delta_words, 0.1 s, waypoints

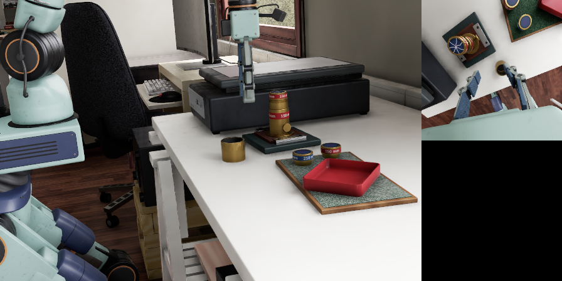R 67 218 1216, -1 100 0, 5 0 -100, 66. Base. Camera 1110, -2 26 96, 100 7 0

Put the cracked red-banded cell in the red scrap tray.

R right 64 up 19 away 58 cw 1 B500500500
